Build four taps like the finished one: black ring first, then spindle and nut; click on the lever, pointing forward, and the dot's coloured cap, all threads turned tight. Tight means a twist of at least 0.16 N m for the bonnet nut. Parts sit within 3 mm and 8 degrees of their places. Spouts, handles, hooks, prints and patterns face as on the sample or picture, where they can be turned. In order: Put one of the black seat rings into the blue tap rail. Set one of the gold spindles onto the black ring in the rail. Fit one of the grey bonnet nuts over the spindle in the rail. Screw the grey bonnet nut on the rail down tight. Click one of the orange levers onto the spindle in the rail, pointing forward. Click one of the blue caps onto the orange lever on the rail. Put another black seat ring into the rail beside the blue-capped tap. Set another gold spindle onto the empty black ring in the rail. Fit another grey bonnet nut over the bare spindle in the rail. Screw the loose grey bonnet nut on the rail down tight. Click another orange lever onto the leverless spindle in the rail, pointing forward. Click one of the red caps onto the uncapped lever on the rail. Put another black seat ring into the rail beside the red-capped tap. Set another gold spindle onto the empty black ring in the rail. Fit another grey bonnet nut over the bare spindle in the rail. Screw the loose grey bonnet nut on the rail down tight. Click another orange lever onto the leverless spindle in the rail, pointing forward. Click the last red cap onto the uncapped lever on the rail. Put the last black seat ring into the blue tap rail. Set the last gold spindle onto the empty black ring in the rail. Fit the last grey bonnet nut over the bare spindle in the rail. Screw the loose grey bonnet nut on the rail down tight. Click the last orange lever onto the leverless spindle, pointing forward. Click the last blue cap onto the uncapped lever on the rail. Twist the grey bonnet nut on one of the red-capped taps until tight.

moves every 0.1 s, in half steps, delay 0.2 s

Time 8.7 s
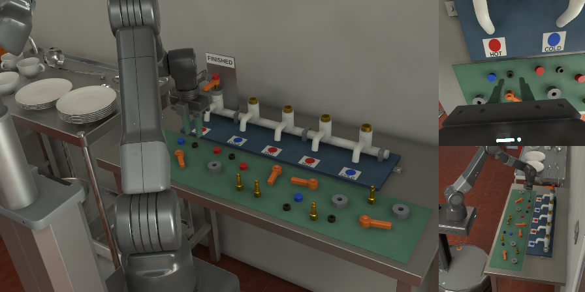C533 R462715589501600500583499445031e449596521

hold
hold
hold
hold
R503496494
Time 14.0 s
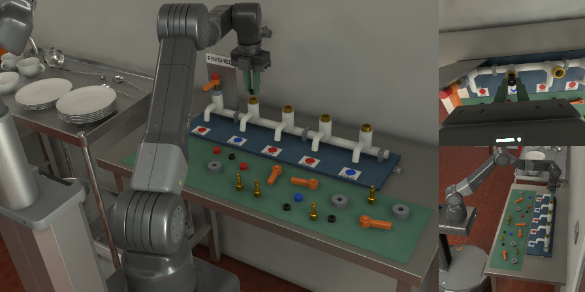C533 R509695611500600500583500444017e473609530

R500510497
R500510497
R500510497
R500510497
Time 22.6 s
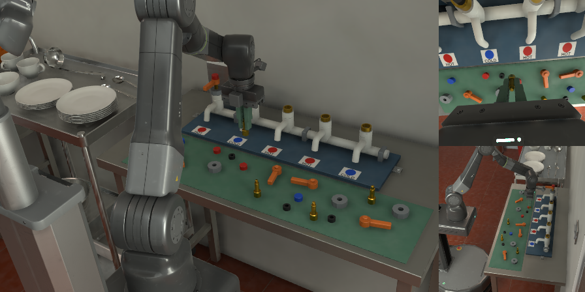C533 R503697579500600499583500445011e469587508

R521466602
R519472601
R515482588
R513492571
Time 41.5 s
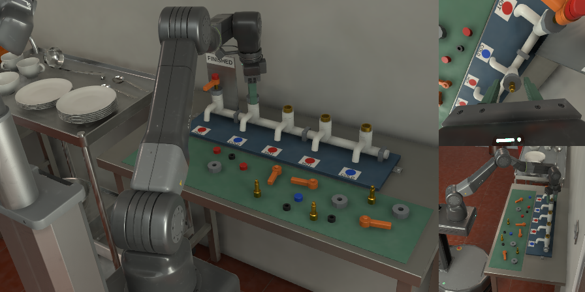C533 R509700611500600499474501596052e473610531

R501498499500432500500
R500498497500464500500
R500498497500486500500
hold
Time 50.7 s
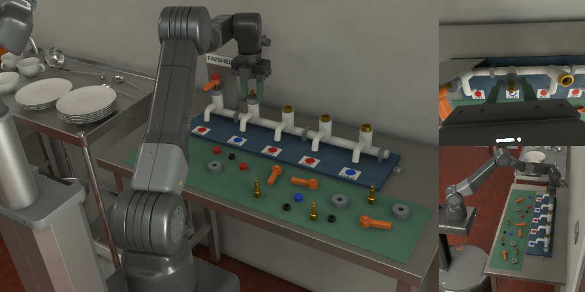C533 R509701611500600500573501432039e473610531

R501498499499620499500
R500498497499620499500
R500498497500620500500
R500498497500620500500
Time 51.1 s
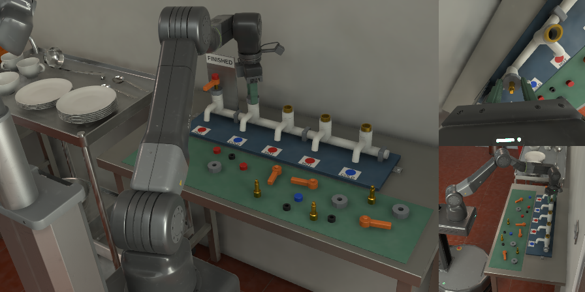C533 R509701611500600500494500400039e473610531

R500498497500620500500
R501498496500620500500
R501498496500614500500
R500498497500600500514
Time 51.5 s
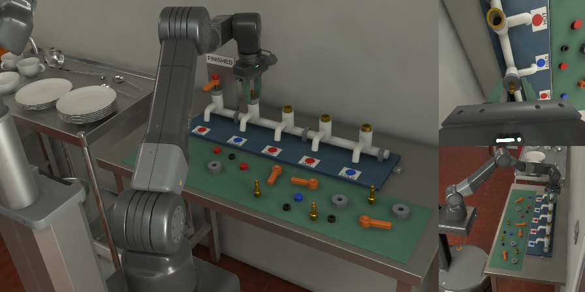C533 R509701611500600500419500441038e473610531

R500496497500568500500
R500496497500536500500
R500496497500514500500
hold
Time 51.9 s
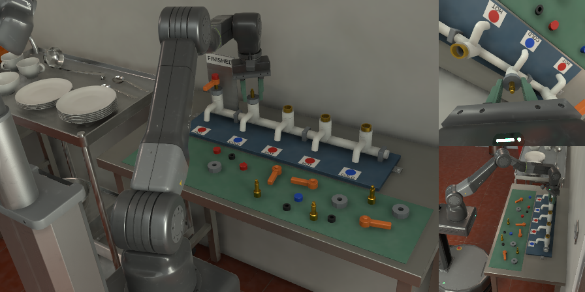C533 R509701611500600500400500499038e473610531

R500498497
hold
hold
hold
R500498497500464500500
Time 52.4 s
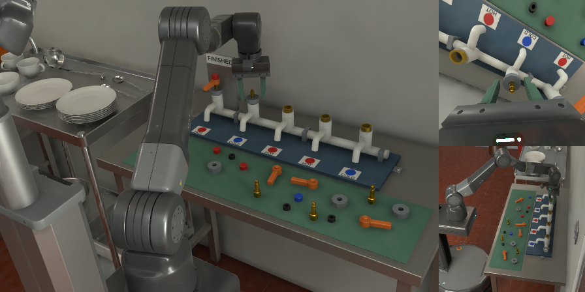C533 R509701611500600500400500503052e473610531

R500498497500426500500
R500498497500404500500
R500498497500394500500
R500498497500390500500
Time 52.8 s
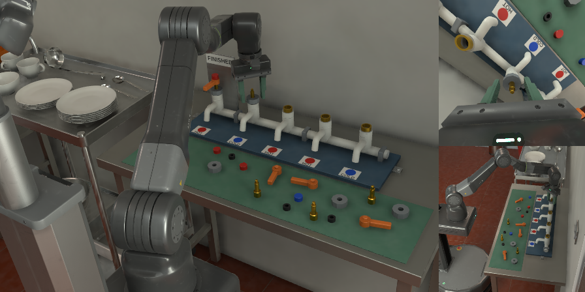C533 R509701611500600500409500459052e473610531

R500498497500390500500
R500498497500390500500
R501498499501388501500
R501498499501388501500
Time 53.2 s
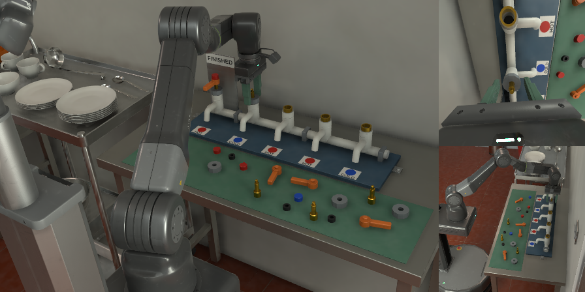C533 R509701611501600500476500403052e473610531

R500498497500390500500
R497498497500390500500
R499498499500390500500
R501498499500390500500
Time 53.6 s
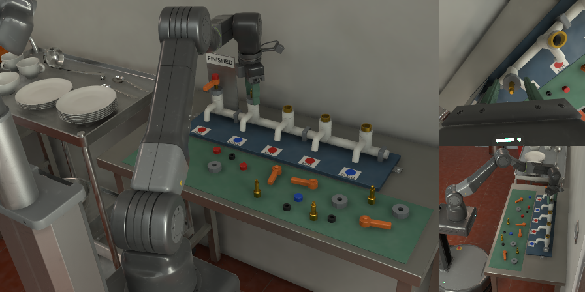C533 R509701611500600500555501416052e473610531

R501498496500390500500
R500498497500388500500
R500498497500388500500
R500500497500390500500
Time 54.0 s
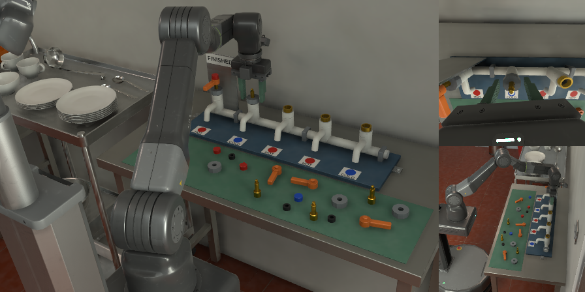C533 R509701611500600500596500472052e473610531

R500498497500390500500
R500498497500390500500
R499498499500390500500
R499498499501396501500
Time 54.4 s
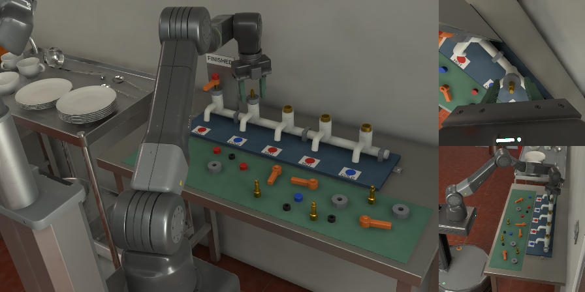C533 R509701611500600500586500551052e473610532

R500498497501408501481
R503496497500438500500
R501498499501466499500
hold
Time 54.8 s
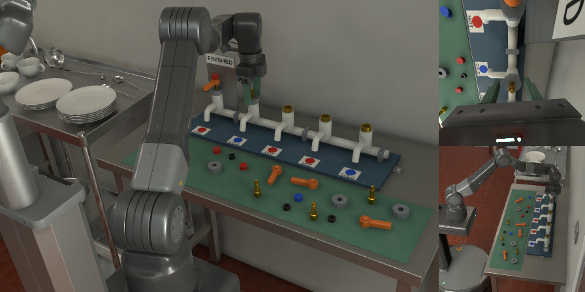C533 R509701611500600499536501593052e473611532

hold
R500496497500500500500
hold
R500496497500500500494
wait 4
R500494497
hold
hold
R500494497500528500500
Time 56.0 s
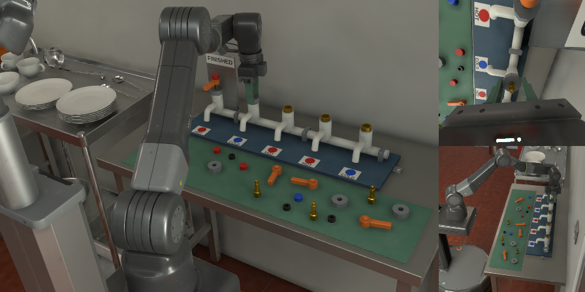C533 R509701611500600500533500594039e473610531

R500494497500558500500
R500494497500586500500
R500494497500604500500
R500494497500612500500
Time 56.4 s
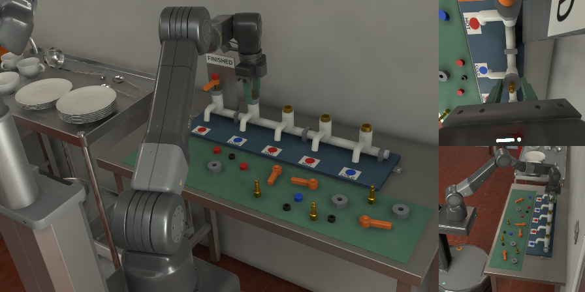C533 R509701611500600500565500576039e473610531

R500494497500612500500
R500494497500600500500
R500494497500586500500
R500494497500572500500
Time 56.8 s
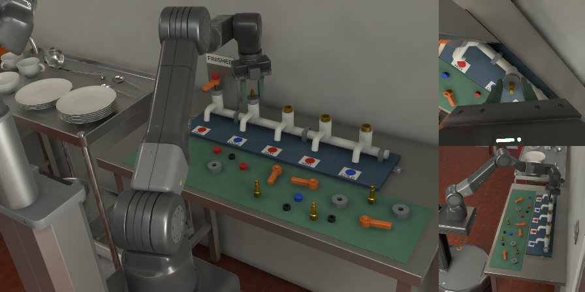C533 R509701611500600500600500507039e473610531

R500494497500562500500
R500494497500544500500
R500494497500528500500
R500494497500522500500
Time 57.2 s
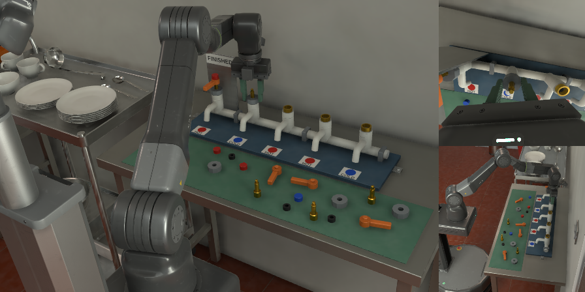C533 R509701611500600500593500463039e473610531

R500494497500522500500
R500494497500520500500
R500494497500522500500
R500494497500536500500
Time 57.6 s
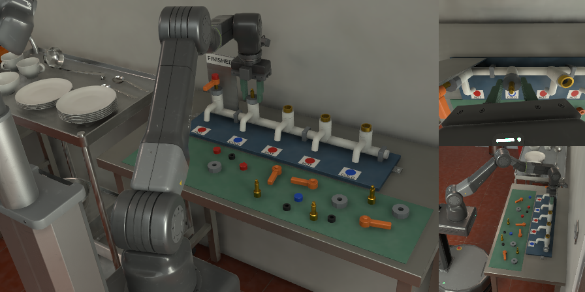C533 R509701611500600500585500447039e473610531

R500494497500550500500
R500494497500558500500
R500494497500560500500
R500494497500560500500
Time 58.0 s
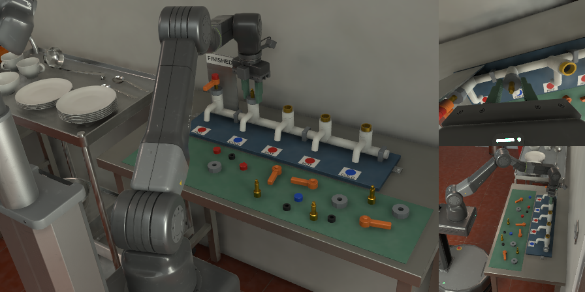C533 R509701611500600500560500420040e473610531

R500498497500492500500
R500500497500468500500
hold
hold
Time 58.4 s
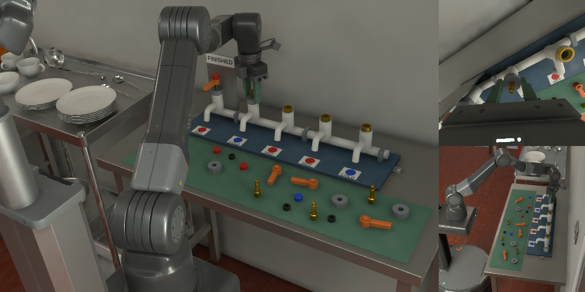C533 R509701611500600500559500419039e473610531

hold
R500502497500518500500
R500504497500536500500
R500504497500540500500
R500504497500536500500
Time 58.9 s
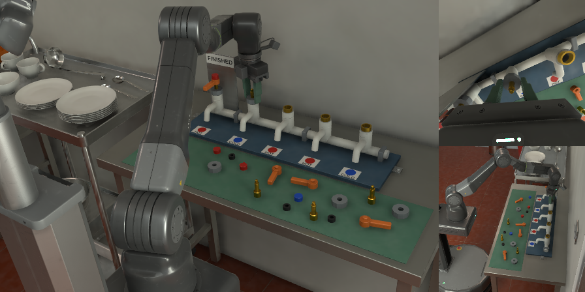C533 R509701611500600500548500412039e473610531

R500504497500524500500
R500502497500512500500
hold
R500502497
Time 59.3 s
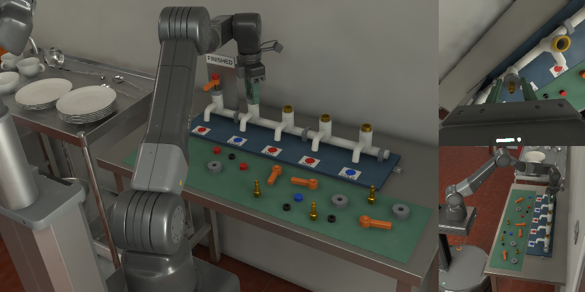C533 R509701611500600500534500406039e473610531

R500502497500502500511
hold
R500500497
hold
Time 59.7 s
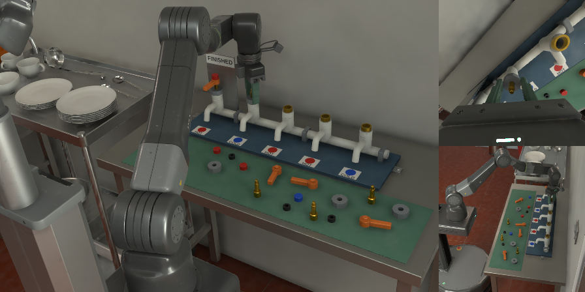C533 R509701611500600500533500406049e473610532

hold
R500496497
hold
hold
hold
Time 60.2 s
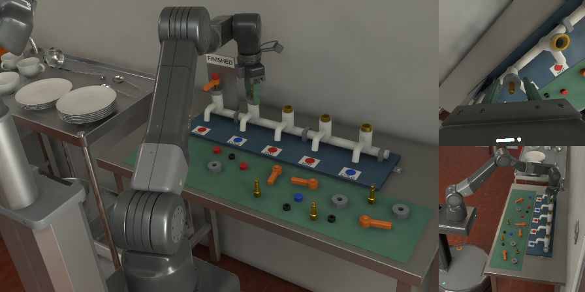C533 R509701611500600500533500405050e473610531

hold
hold
R500500497
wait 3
R501480499
R500458497
R496432496
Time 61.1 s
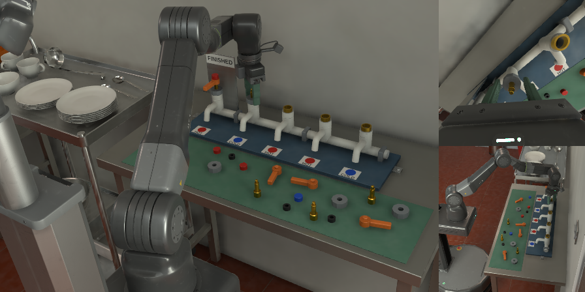C533 R509700611500600500533500405050e473610531

R487420490
R465432478500492500500
R440460463500482500474
R423494455500476500500
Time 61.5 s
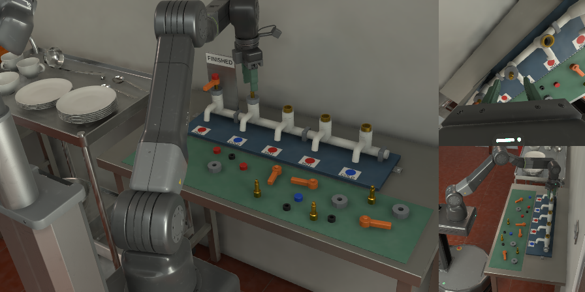C533 R504685608500600500536500407050e470603526

R416518450500474500500
R415536449499472501500
R415540449499470501500
R419544450500470500500
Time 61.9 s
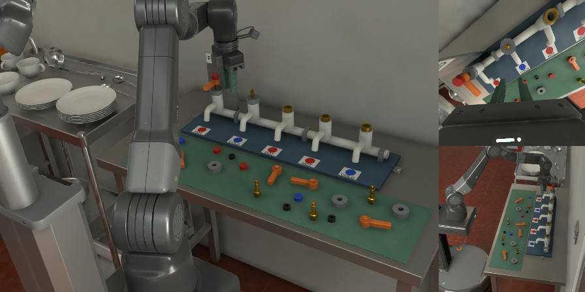C533 R486690598500600500554500416024e462593518

R419546450500472500500
R419548450501472501500
R419548450501472501500
R420546452500472500500
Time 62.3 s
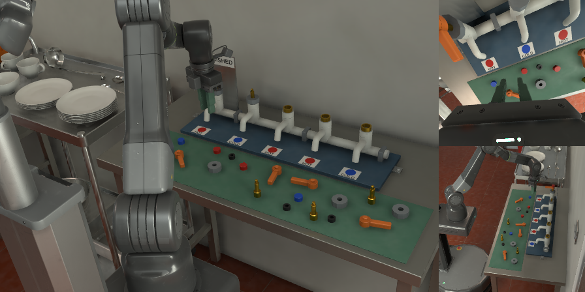C533 R471699589500600500569500428024e454589513

R423544455499474501500
R438542462499478501500
R455536471500486500500
R473528481
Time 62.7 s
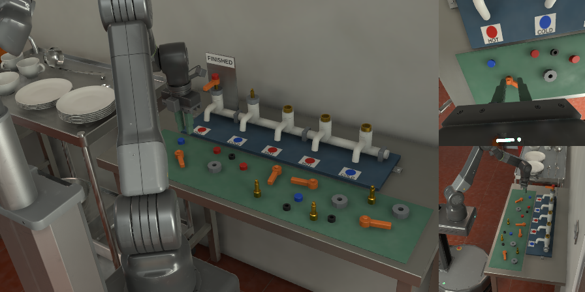C533 R455709580500600500581500442024e446588511

R487522490
R496516496
R499508499
R500502497
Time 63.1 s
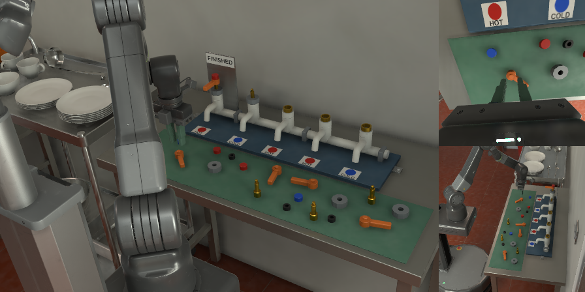C533 R452714577500600500583500444024e444589513

hold
hold
R501498499500498500500
hold
hold
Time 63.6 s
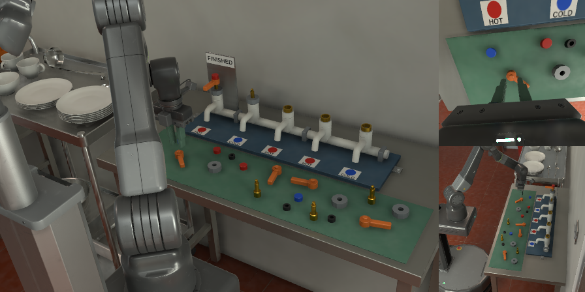C533 R452715577500600500583500444024e444589513

R500512497
R499526499
R499528499
R501522499
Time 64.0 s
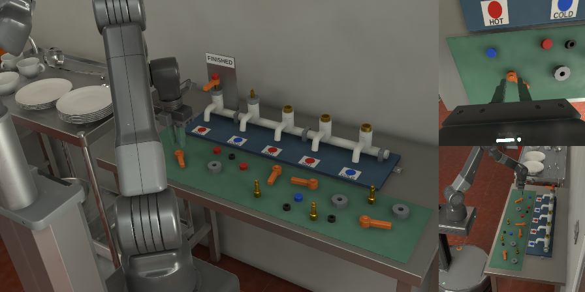C533 R452717577500600500583500445024e443591515

R503514497
R500510497
hold
hold
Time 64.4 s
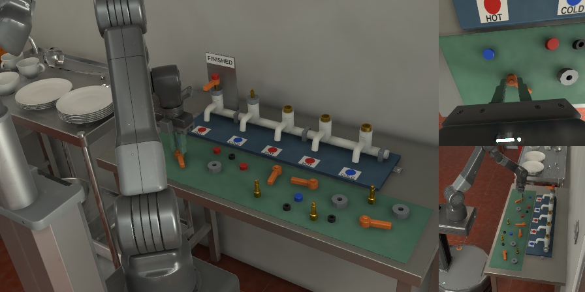C533 R452722577500600500583500445024e443593517

R501498499501500501476
hold
R500500497
R500500497
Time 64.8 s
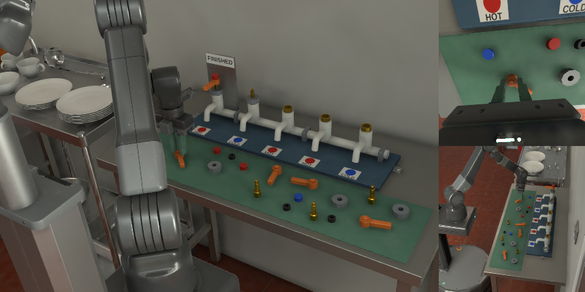C533 R452722577500600500583500445024e443593517

hold
hold
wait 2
R508482503500502500500
R520462509500504500500
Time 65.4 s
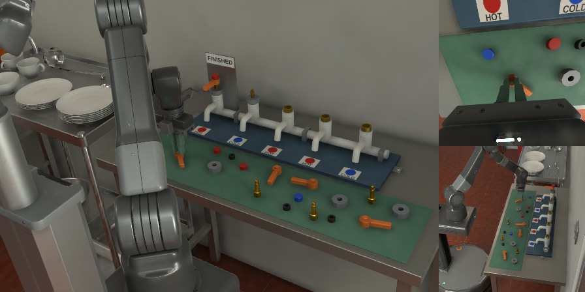C533 R452722577500600500583500445010e443593517

R546446522500516500500
R567440535500528500500
R581436544500536500500
R584436544500538500500
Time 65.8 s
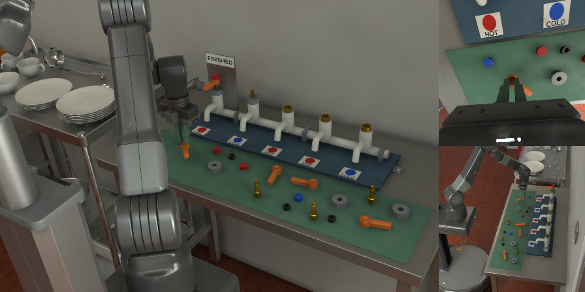C533 R462710584499600500574500433010e448590515

R585438545500538500500
R585438545501538499500
R585438545500538497500
R585440545500538500500
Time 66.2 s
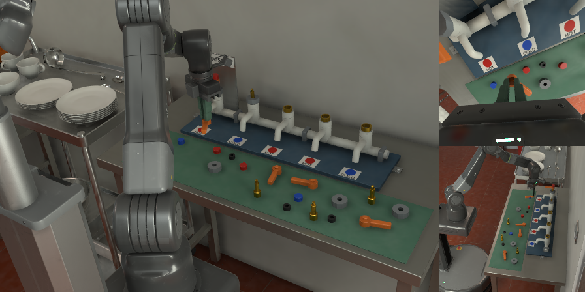C533 R480697594500600500552500415010e457592517

R588446548500540500500
R591454548501538499500
R581468544501532499500
R569482537500528500500
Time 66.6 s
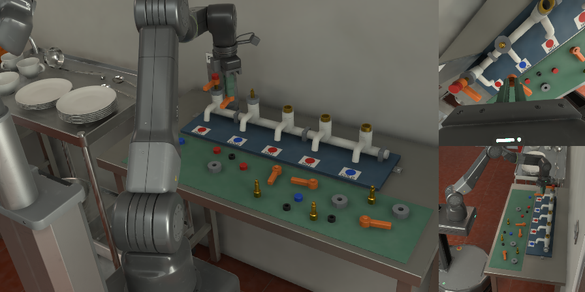C533 R497687604500600500529500404010e466598522

R550492526500518500500
R532498516501508499500
R515500507
R507502502500502500500
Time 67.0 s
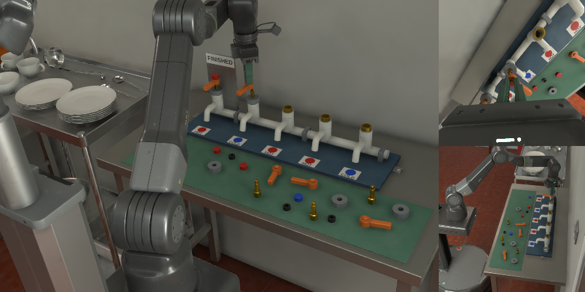C533 R508685611500600500516500401010e472605528

R504502499
hold
hold
hold
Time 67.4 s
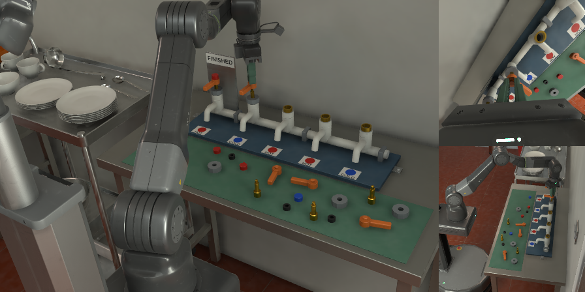C533 R509686611500600500515500401010e473606528

R499506499500496500500
R499514499500492500500
R500518497
R500516497
R500518497
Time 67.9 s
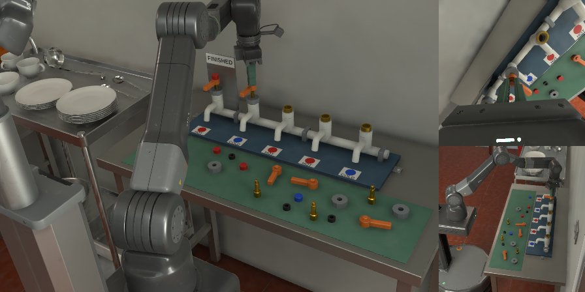C533 R509689611500600500518500402010e473607529

R500522497
R500534497
R500542497
R500548497
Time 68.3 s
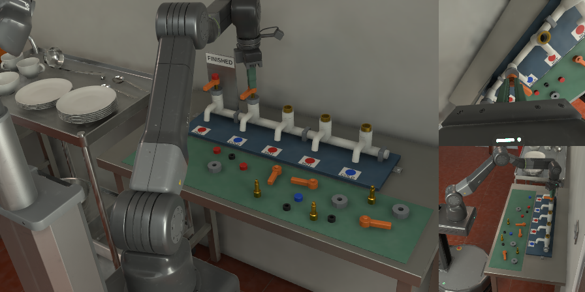C533 R509690611500600500518500402010e473607529

R500546497
R500524497
R500502497
R500496497
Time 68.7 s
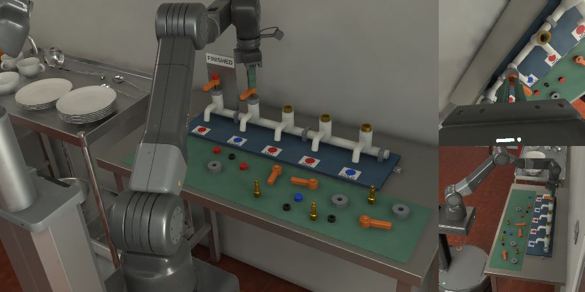C533 R509690611500600501518501402010e473607529

hold
hold
R500496497500500500512
hold
hold
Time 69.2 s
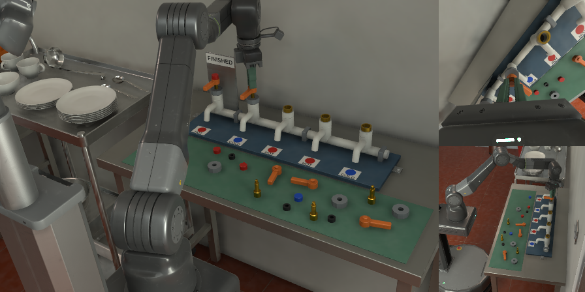C533 R509690611500600500518500402014e473607529

hold
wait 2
R494482497
R483468494500498500500
R451472486501486499500
